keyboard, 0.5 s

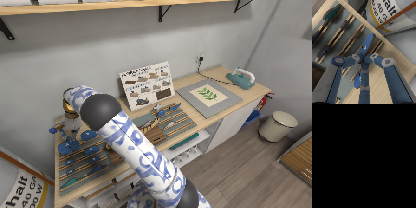R -440 579 365, -33 91 -27, -63 0 77, 1, tips 0 -10 146, 5 6 144, -5 6 145. Base. Camera 731, 0 68 74, 100 0 0

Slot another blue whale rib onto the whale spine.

> d87 r57 w22 q28 z38
